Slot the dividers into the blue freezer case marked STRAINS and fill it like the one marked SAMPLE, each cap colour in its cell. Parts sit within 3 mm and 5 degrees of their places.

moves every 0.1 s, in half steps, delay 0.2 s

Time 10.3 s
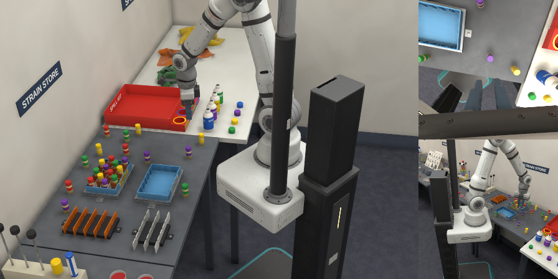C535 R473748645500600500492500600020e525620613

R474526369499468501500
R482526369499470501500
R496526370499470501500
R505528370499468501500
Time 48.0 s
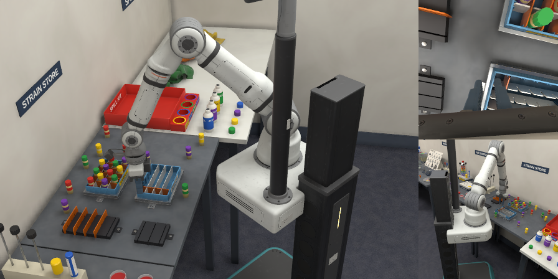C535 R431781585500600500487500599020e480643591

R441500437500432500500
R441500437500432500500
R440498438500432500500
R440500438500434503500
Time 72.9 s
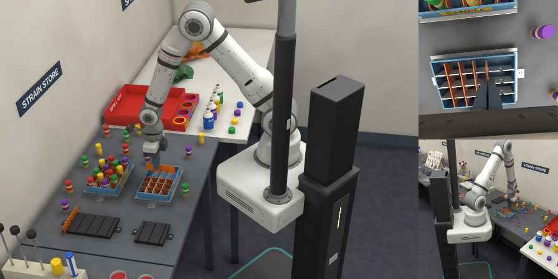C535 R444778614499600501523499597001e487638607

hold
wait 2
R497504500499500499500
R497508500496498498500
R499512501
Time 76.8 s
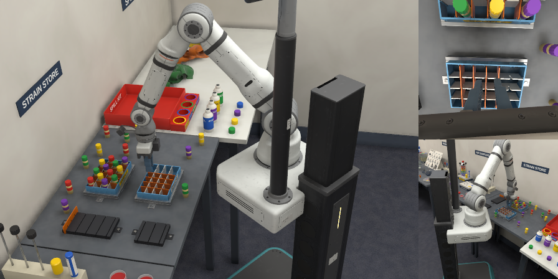C535 R437775609500600500506500600020e486638604

R398500420500436500500
R398500420500434500500
R398500420499434501500
R400500419500436503500
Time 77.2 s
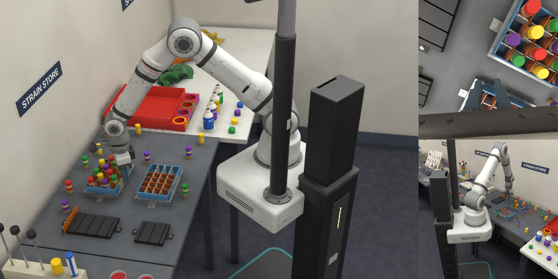C535 R416775593501600500461500592020e478646595

R400500419500436503500
R400506419500434500500
R401516423500436500500
R411534430500442503500
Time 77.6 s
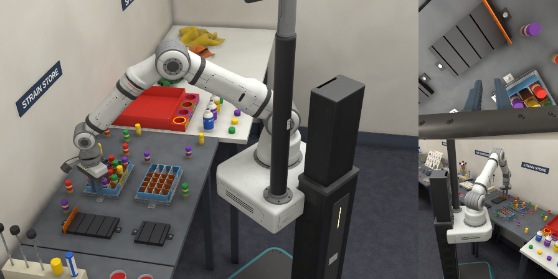C535 R394775576500600500423500564020e468658586

R424544439500452503500
R446540457499466501500
R466528475499478501500
R483512491
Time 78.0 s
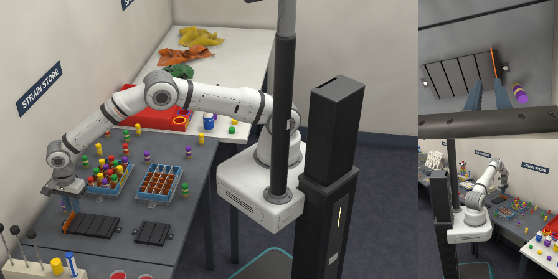C535 R377782562500600500404500529020e458678578

R494502497
R499500499500500500500
hold
hold
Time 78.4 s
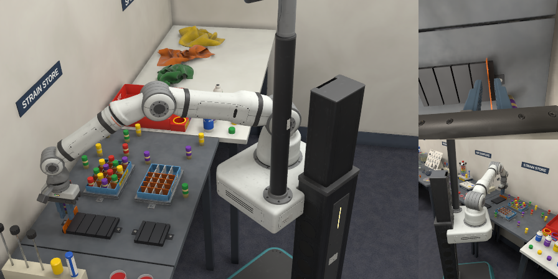C535 R374784559500600500403500523020e456687577

R501504501
R499510501501500501500
R499520501
R499526499
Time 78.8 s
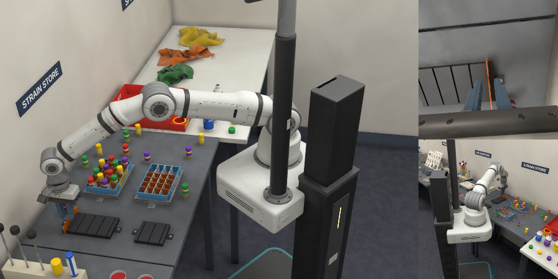C535 R374785559500600500403500523020e456687577

R500524500500498500500
R500516500
R500506500
hold
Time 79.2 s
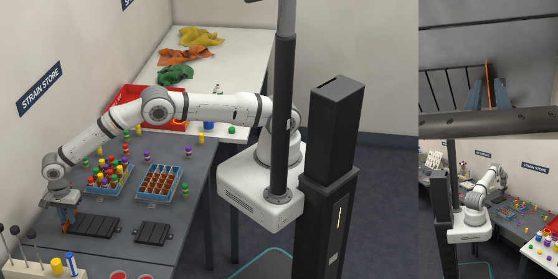C535 R373790559500600500402500522020e455690576

R500500500
hold
R500500500500500500480
hold
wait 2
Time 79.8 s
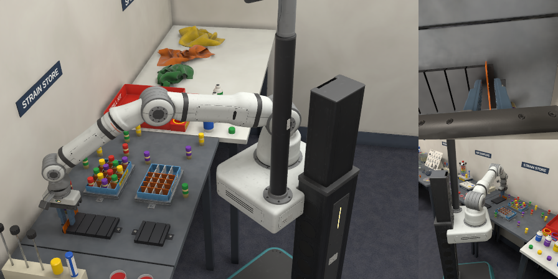C535 R373790559500600500402500522016e455691576

hold
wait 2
R500496500
R500492500
R500484500
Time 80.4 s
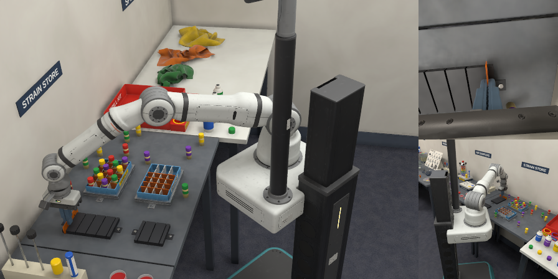C535 R373790559500600500402500522001e455691576

R501474501
R503452503500502500500
R507436507500506500500
R521432519500514500500
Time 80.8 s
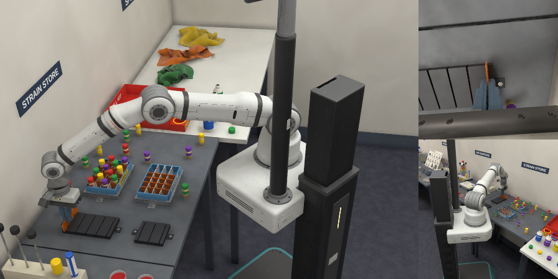C535 R373787559500600500402500522001e455689576

R540444534500524500500
R562464552500538500500
R577482565500548500500
R586494575500554500500
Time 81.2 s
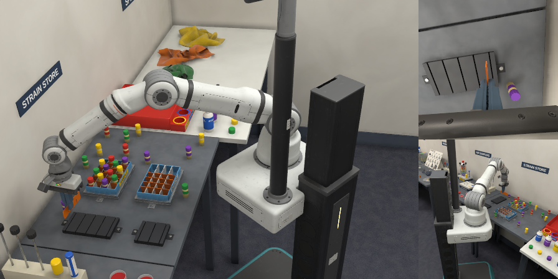C535 R376776562500600500404500529001e459675579

R591498580500558500500
R593500580499558499500
R595500581499558499500
R595500581499558499500
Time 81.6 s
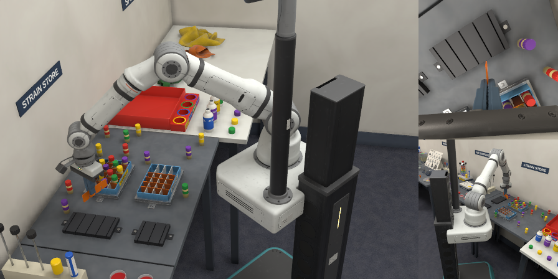C535 R395773578499600500424499565001e468658587

R593498580500558500500
R593498580501558499500
R592500581500558497500
R592500581499558499500
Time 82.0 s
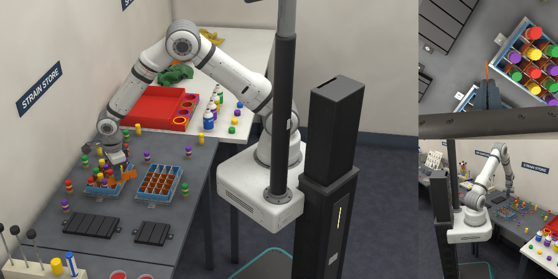C535 R415773595499600500457500590001e478646596

R589502578500558500500
R581512569500552500500
R567524558501542499500
R548528540501528499500
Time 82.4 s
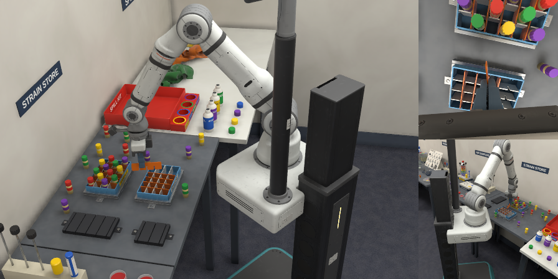C535 R432773610499600500493500600001e487638605

R530522524501518499500
R514510512
R504502504500502500500
R500500500
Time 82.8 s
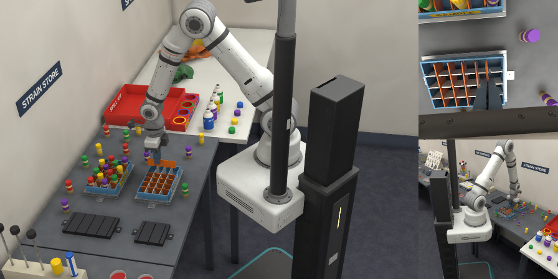C535 R445778621500600500522500598001e488638611

hold
hold
R497504500
R497508500499500499500
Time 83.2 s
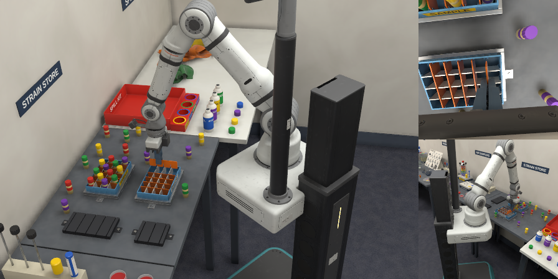C535 R446778621500600500523500597001e488638611

R497510500
R500510500
R501510499
R501512499
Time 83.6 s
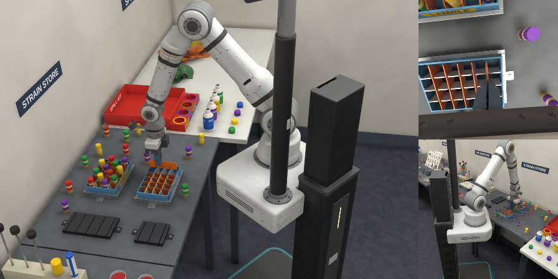C535 R445779621500600500523500597001e487639611

R500512500
R500510500
R500510500
R500510500
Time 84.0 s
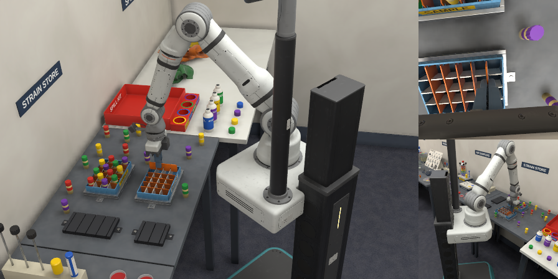C535 R446782621500600500523500597001e485640612

R500510500
R500510500
R500512500
R500512500
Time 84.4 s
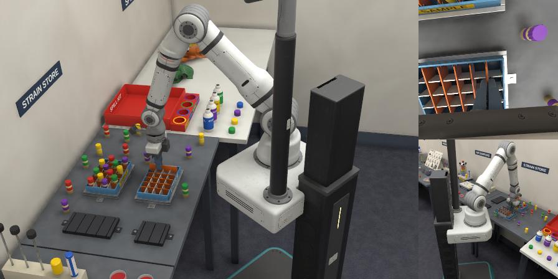C535 R445784621500600500523500597001e484642612

R500510500
R500510500
R501510499
R501510499
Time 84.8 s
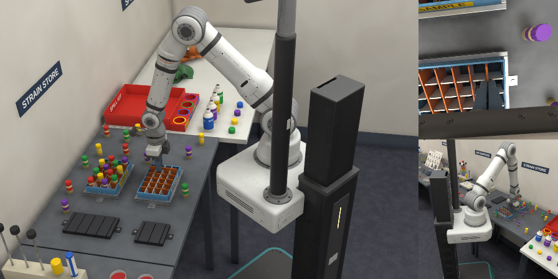C535 R445787621500600500523500597001e482643613

R500506500
hold
hold
hold
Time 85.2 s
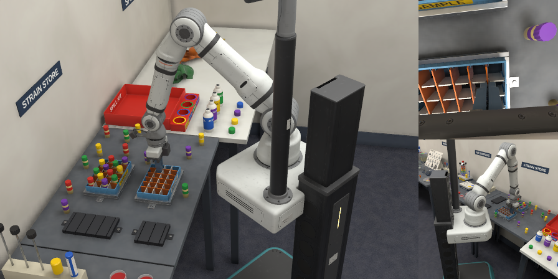C535 R445788621500600500523500597001e481645613

R500500500500500500523
hold
hold
hold
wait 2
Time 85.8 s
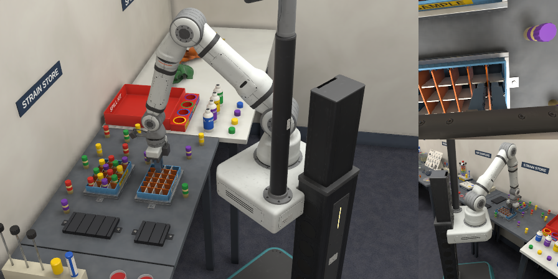C535 R445788621500600500523500597014e480645613

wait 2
R501494499
R501484499
R499466499
R494448500
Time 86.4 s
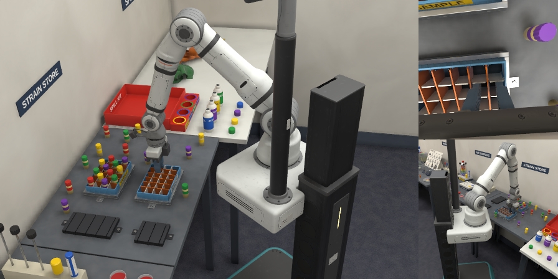C535 R445788621500600500523500597024e481645613

R482446498
R462458492501500501500
R434476485
R407490480500500503500
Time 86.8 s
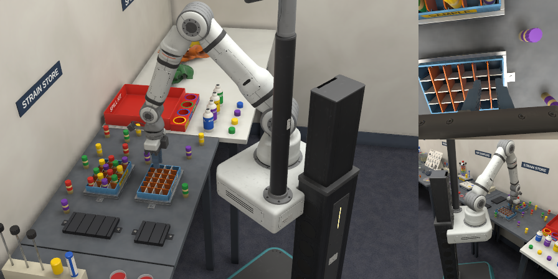C535 R445780621500600500523500597024e486639611

R392498478500498503500
R383500475501500504500
R379500473501500504500
R379500473501500504500
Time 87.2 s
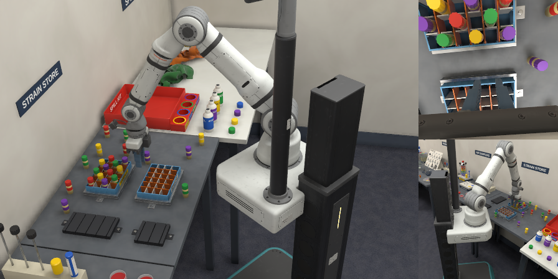C535 R426776617499600500523500597024e481643608

R379500473
R381500474501500504500
R381500474
R381500474500500506500
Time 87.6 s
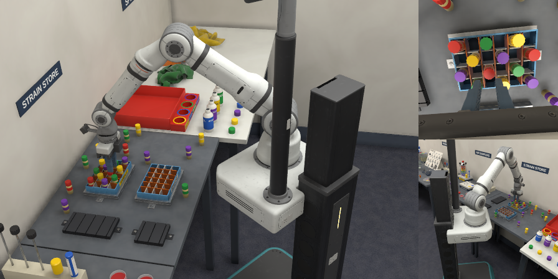C535 R401776612497600501523500597024e470655604

R388504476
R400508478501500504500
R424512483501500504500
R451516488
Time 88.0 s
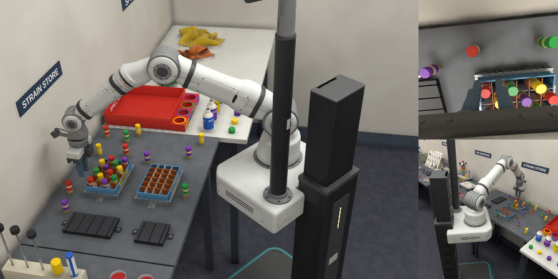C535 R376776606495600501523500597024e459672601

R473514495
hold
hold
hold
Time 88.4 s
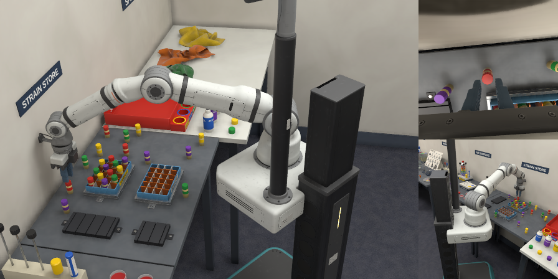C535 R364779604494600502522500597024e454686600

hold
R500502500500500500513
R499504501
R497510500
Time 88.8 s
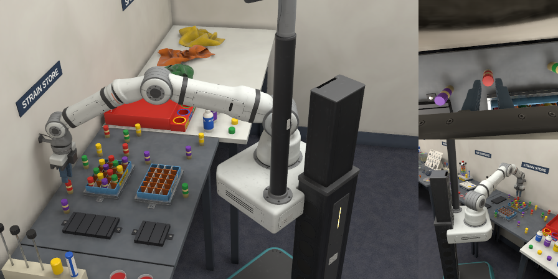C535 R364779604493600502522500597024e454686600

R496514501
R497518500
R500520500
R500520500
